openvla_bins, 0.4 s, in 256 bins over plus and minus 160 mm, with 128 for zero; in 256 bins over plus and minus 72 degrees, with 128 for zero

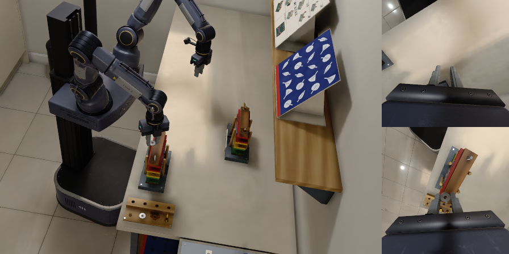R -155 60 1712, -13 69 72, 91 -20 35, 25. L 37 -263 2043, -13 68 72, 59 -53 60, 24. Base. Camera 1535, 13 -68 -72

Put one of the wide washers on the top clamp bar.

149 74 163 131 114 113 33 128 128 128 128 128 128 55 128 128 128
